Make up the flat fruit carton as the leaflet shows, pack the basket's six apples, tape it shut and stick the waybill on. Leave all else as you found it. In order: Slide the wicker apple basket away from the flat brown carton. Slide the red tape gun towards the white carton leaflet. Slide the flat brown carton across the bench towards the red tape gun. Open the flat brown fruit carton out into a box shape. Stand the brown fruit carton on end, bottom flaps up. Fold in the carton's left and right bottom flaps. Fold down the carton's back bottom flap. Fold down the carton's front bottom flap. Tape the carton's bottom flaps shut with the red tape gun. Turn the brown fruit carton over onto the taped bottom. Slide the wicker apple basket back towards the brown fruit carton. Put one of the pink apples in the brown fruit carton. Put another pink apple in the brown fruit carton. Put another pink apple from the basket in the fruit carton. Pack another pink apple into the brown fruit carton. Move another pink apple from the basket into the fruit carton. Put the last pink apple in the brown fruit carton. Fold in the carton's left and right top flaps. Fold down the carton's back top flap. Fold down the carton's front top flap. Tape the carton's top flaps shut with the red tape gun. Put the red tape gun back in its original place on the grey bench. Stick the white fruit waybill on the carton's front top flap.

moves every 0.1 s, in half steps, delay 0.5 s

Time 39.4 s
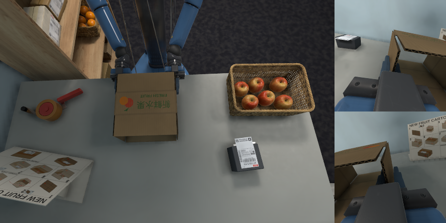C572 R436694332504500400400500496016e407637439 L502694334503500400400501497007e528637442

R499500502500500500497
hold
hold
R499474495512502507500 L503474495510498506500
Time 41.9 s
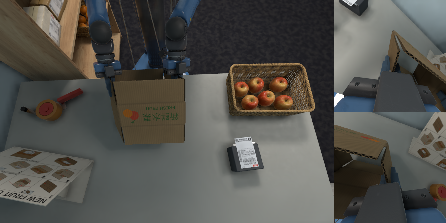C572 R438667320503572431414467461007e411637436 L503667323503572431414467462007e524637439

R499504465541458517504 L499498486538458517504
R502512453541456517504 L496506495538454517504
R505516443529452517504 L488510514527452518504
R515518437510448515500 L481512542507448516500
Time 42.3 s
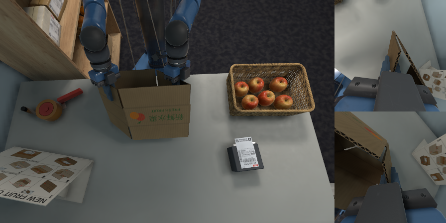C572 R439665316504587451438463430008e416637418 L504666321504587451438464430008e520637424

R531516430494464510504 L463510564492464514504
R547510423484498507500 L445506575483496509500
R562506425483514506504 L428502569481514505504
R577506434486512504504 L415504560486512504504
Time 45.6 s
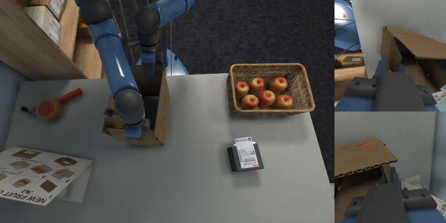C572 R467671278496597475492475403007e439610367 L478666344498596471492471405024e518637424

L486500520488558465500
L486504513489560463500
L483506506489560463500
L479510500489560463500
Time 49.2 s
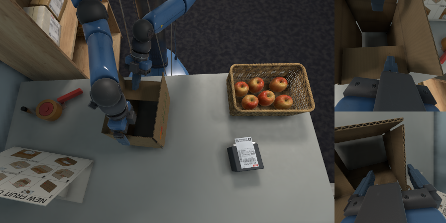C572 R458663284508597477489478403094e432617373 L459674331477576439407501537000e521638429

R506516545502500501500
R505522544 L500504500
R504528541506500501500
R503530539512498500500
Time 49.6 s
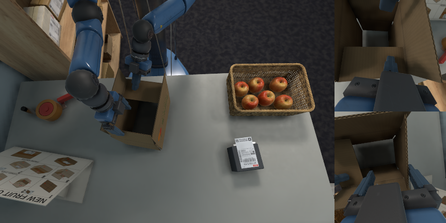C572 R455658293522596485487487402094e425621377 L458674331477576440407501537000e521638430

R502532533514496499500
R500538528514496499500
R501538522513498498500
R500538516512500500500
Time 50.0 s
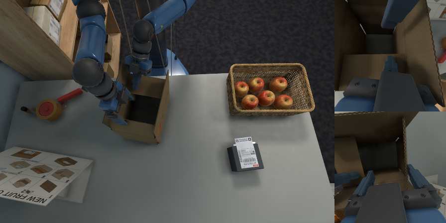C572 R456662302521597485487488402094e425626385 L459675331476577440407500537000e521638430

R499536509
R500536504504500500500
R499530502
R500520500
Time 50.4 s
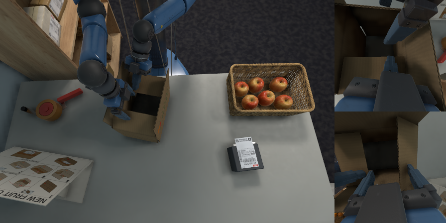C572 R456668309523597494490497401094e424628388 L459675331476577440407500537000e521638430

R498512499
R498508499
hold
hold
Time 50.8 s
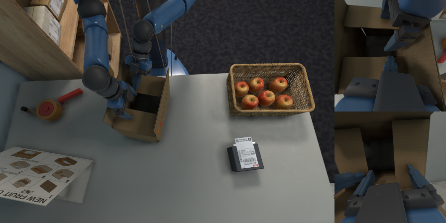C572 R457675311523597497490500400093e424629389 L459675331476577440407500537000e521638430

L513468514500502500500
L526436522500504500540
L543436502498514499540
L557446473496524500540
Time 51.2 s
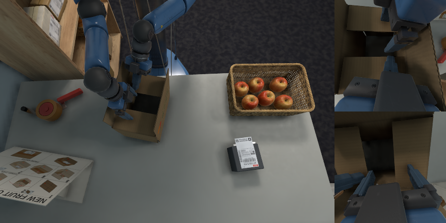C572 R457676311523597497490500400093e424629389 L459675331476577440407500537000e521638430

L562452460493530500540
L560452456493532500540
L557450457495534501500
L559450458495536501500
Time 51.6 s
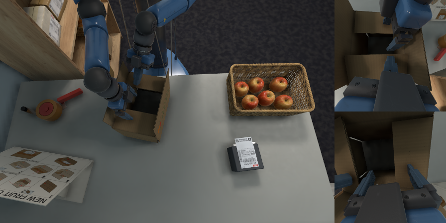C572 R456676311523597497490500400094e424629389 L464664333473576441409501542006e523638433

L562458460496540502500
L565472463498542503500
L569498468499540502500
L569522473501538503500
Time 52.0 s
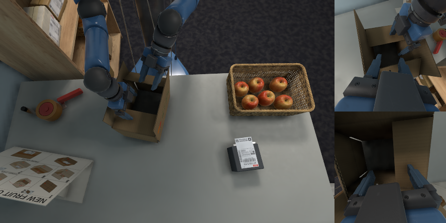C572 R456676311523597498490500400093e424629389 L476655325460574445420502560056e522638431

L553538480502530501500
L530544487500520500500
L494528499500510500500
L464508507
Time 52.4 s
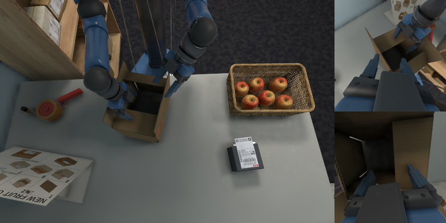C572 R456676311523597498490500400093e424629389 L490647317443571458442501581060e522637417

L447502511501500498500
L440508512
L441522510
L447536509
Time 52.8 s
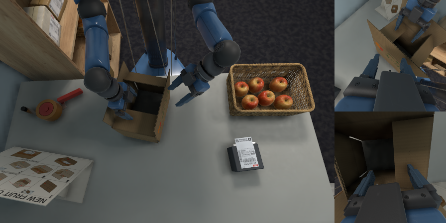C572 R457676311522597498490500400093e424629389 L500656313435570471460500591060e526634407

L455542506
L467544504
L477544500
R502502501503500499460 L484542500
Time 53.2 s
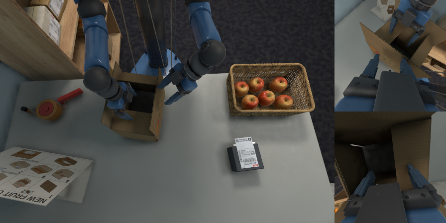C572 R456675311522597497490499401094e424629389 L488657316435571472461500592060e523635409

R496468502502504497460 L488534500
R492430502500510493460 L491528499
R487408502492526486500 L496520500
R482404503486544480460 L499514502
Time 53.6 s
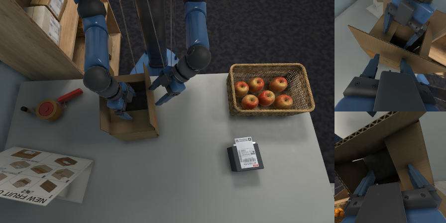C572 R456675311522597497490499401094e424629389 L480666318435571473461500592060e521636413

R459416507486552476473 L498506503
R433438508485552473500 L499502502
R415476511485550470500 L500500500
R409516510485550470500
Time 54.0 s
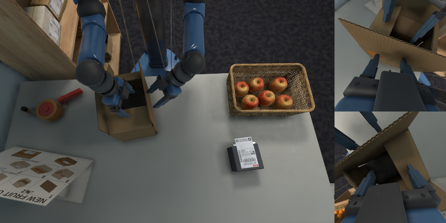C572 R455662311527596492479497402077e422630391 L478673317435571472460500592060e521636414

R426550508485546473500
R455564506488540477500
R479546504492524486500
R494526506
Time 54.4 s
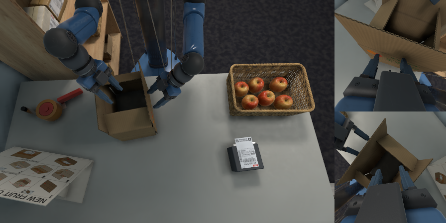C572 R444649313537589471447494415050e417633399 L478674318435571472460500592060e521636414

R500522504505502499500
hold
hold
hold
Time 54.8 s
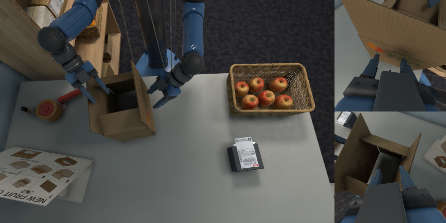C572 R430657314540576450423499437050e413637418 L477674318435571472460500592060e521636414

R505520503
L498498496
L498500496
hold
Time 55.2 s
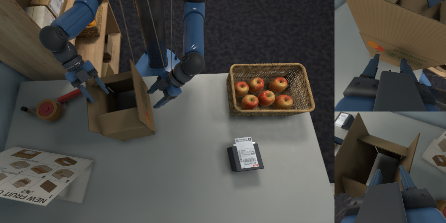C572 R430658315539576448422497438050e413637421 L478674318435571472460500592060e521636414

hold
hold
R521518500
R540518495
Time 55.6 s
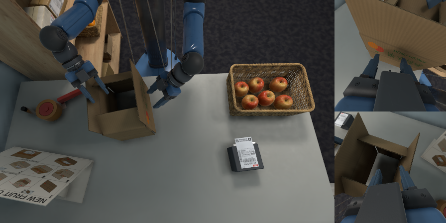C572 R430658315539576448422497438050e413637421 L477674318435571472460500592060e521636414

R552520490
R555524485
R557534482
R555546481
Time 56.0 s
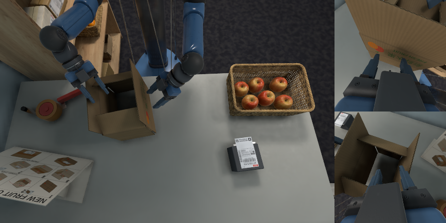C572 R431658315538576448422497438050e414637421 L477674318435571472460500592060e521636414

R552558486
R552572490
R543560481
R527534490
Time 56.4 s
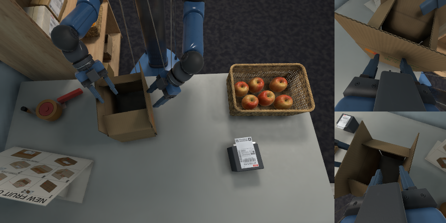C572 R440657314538576447421497439050e414637420 L477673319435571472460500592060e521636414

R516526500
R510520506
R506516506 L500492507
R502514501 L497488505
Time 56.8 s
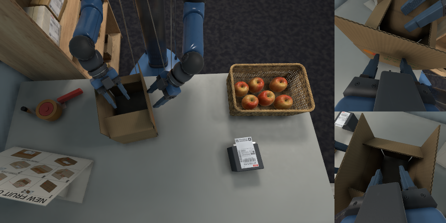C572 R449667311538577449421499438050e415637419 L477674318435571472461500592060e521636414

L474492522
R499504497 L452498544
L454500547
L468502539
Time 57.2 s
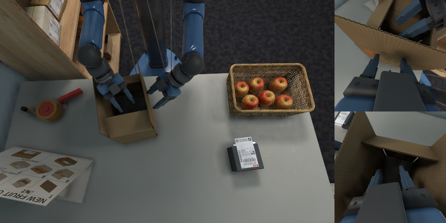C572 R453672311540577450422500438050e416637418 L477673318435571472460500592060e521636413

R501498503 L484506523
L496510507
L499508497
L500504496
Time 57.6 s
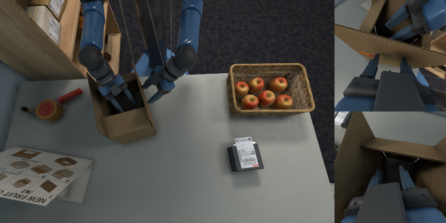C572 R453674310540577450422500438050e416637418 L471672324436571472460500592060e520637419

hold
hold
hold
hold
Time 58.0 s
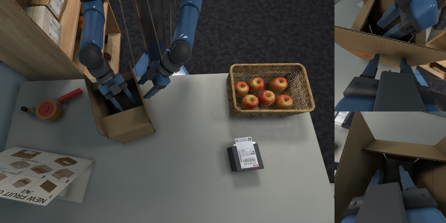C572 R453674311540577450422500438050e416637418 L467673328436571472460500592060e520637423

L501500503
R501500503 L502500504
hold
hold
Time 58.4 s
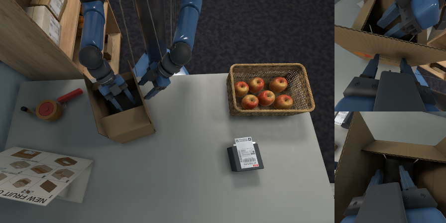C572 R453674310540577450422500438050e416637418 L468674328435571472460500592060e520637423

hold
R479476500
R455456495
R430478478
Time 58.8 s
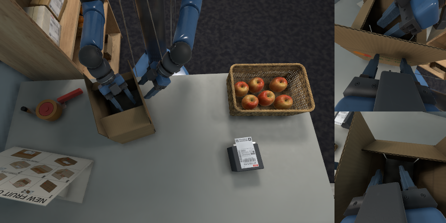C572 R453674311540577450422500438050e416637418 L468674328435571472460500592060e520637423

R411514463
R413542455
R426558453
R452562456
R477558464
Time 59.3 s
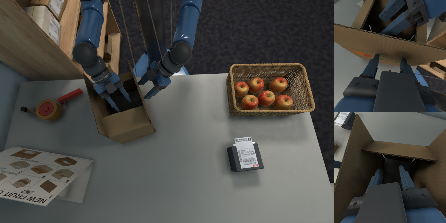C572 R448669310540577450422500438050e415637418 L468674329435571472460500592060e520637423

R506536478
R525514489
R526502492497498498500 L501500498500496500500
R520502489497492498500 L504500498500492500500
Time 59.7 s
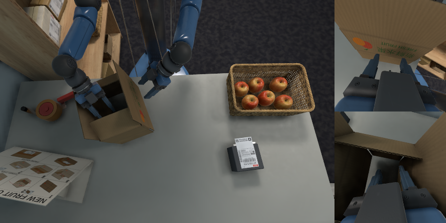C572 R430677301540577450422501438050e413636410 L468674329435571472460500592060e520637423

R519502483497488498500 L503500499500490500500
R522502482497488498500 L501500498500488500500
R523502483498488499500 L503500499500488500500
R522500485498488496500 L504500498500488500500
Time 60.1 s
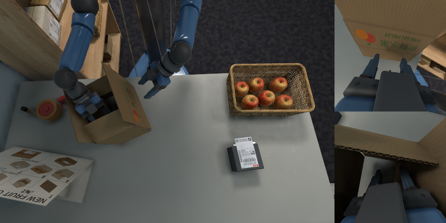C572 R429684295540578451422500438050e412635404 L468674329435571472460500592060e520637423

R515500490498492496500 L503500499500492500500
R508502493498496499500 L502500501500496500500
R506502497
R504500498497498498500
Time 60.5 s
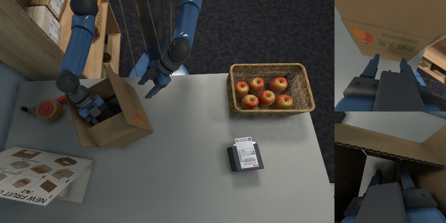C572 R433685293543577453426500432050e412633400 L468674328438571467453500588060e521637426

R503500499
hold
R502502501499500497500
hold
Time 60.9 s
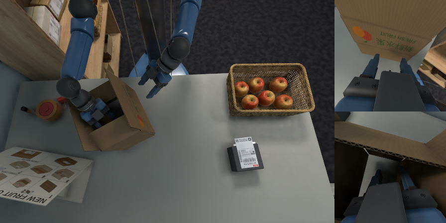C572 R436685290545578456431500428050e413632395 L469674328440571463448500585060e521638428

L499500497
L499502497
hold
L500500500
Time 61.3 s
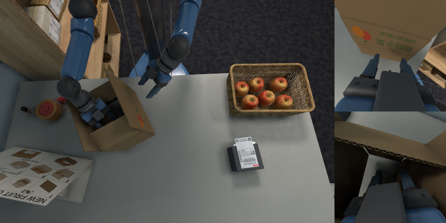C572 R436685290546577456431500427050e413632395 L469674328440571463448500585060e521638428

hold
hold
R512500507
R523498513
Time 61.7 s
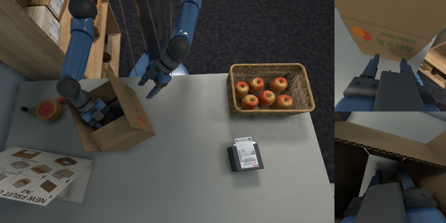C572 R436685290546577457431500427050e413632395 L469674328440571463448500585060e521638428

R527496518
R526494519
R523494520
R523494520
R523490520
R520486521
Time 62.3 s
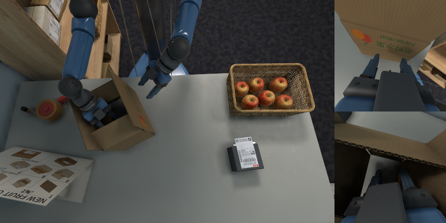C572 R438684291546578457431500427050e413632397 L469674328440571463448500585060e521638428

R517474526
R512458528 L502492501500498500484
R504438530 L510458503500494500500
R499420530 L513424505502488501500
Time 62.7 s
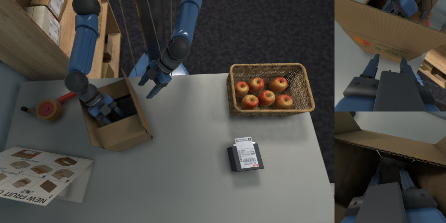C572 R443683296546577456431500428050e415634401 L469674328440571463448500585060e521638428

R494410522499498502500 L513420501504468500500
R490408513497494505540 L512434495505446499500
R487414499494482515540 L508450491506438497500
R484424488488470528540 L503460488508436498500
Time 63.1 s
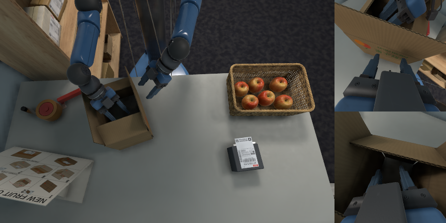C572 R447677301547577456431500428050e415635407 L469673328440571463447500585060e521638428

R480440479485462535540 L499468486508436498500
R474456473485460538540 L495474485508438498500
R469470470485460538533 L490478485510438499500
R463476467485460538500 L487482483510436499500
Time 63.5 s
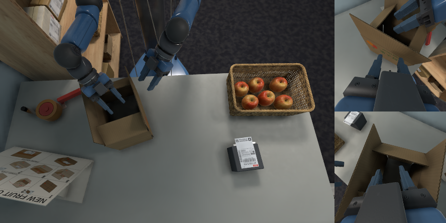C572 R446658306546577456433498426050e415636408 L472657328451572451428498570044e522638430

R460484465484460537500 L482488483510436499500
R464490466486464533500 L478494483510438499500
R480494479491478520500 L474504481510438499500
R492496493496492507500 L473512482510442499500
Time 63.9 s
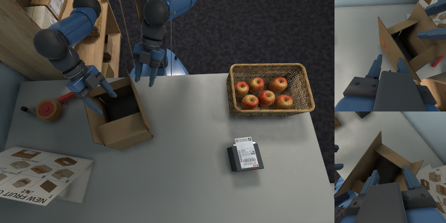C572 R441644302537583459458476413075e416633397 L472650325480576439404497528044e519637426

L484508491505464499500
hold
hold
hold
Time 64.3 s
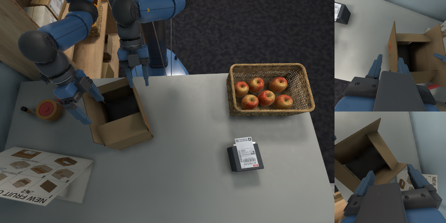C572 R433641295526587458494458409094e415629389 L468647322510581442402498480044e507634412

L500500500
L498500499
R499502497
hold
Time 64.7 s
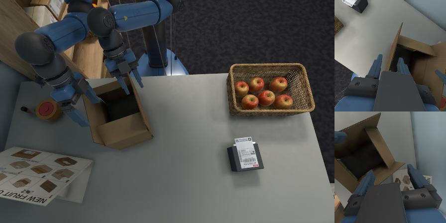C572 R432641293525587458499457410094e415629388 L464649319527583451412501453044e498630404

hold
hold
L500514488499512502496
L497530477499520502500
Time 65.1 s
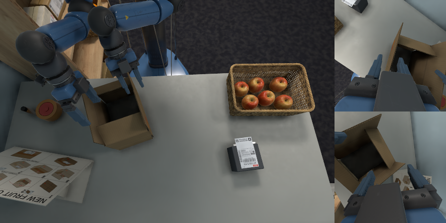C572 R432640294525587458499457410094e415629388 L465649319526583451411500453044e498630404

L498538483500516500500
L501540491500508500500
R500500500 L499538497500504500496
L499534502
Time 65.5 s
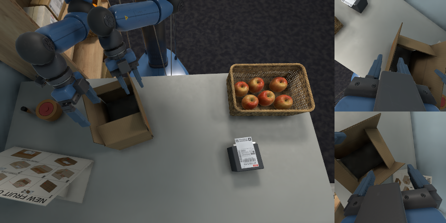C572 R432641294525587458499457410094e415629388 L464649319525583450411500455044e499630404

L499520502500500500496
hold
L500498500500500500496
L500498500
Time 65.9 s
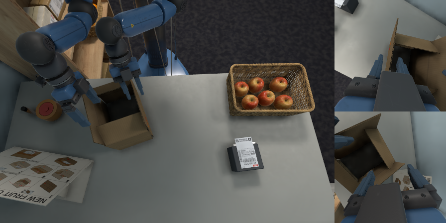C572 R432641293525587458499457410094e415629388 L464658315520583448407500464036e501631406

L500498500499500502496
hold
L500500500500500500496
hold
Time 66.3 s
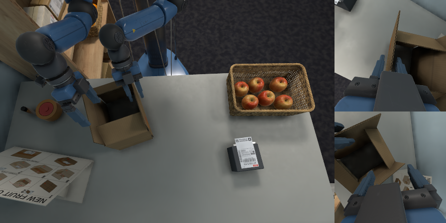C572 R432641294525587458499457410094e415629388 L464661315520583448407500464028e501632406

L500500500500500500496
hold
L499500502500500500496
hold
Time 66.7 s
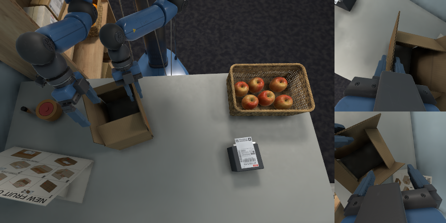C572 R432641293525587458499457410094e415629388 L464661315519583448407499464024e502632406

L502498501500500500497
hold
L500500500500500500497
hold
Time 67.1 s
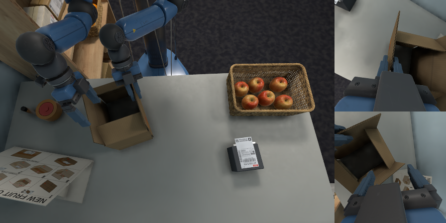C572 R432641293525587458499457410094e415629388 L464661315519583448407499464012e501632406

hold
hold
hold
L511500497500506500500
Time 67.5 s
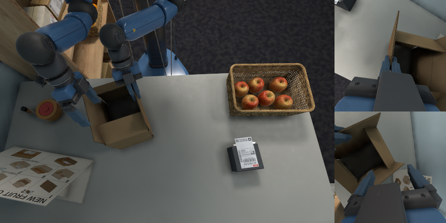C572 R432641293525587458499457410094e415629388 L464661315520583448407499464008e502632406

L525500493500512500500
L534500489500516500500
L538500487500518500500
L539500488500520500500
L539500488500520500500
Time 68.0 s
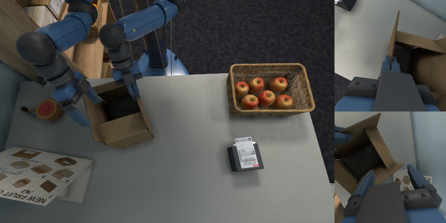C572 R432641293525587458499457410094e415629388 L465661315519583448406500466007e502632406

L538500487498518499500
L535500488498518499500
L535500488500520500500
L535500488500520500500
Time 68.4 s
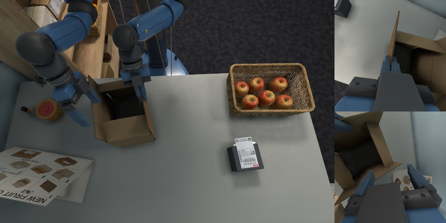C572 R432641294525587458499457410094e415629388 L471661313512583446403499477007e506633408

L529500489498516499500
L523500492498512499523
L514500496
L504500498500502500500
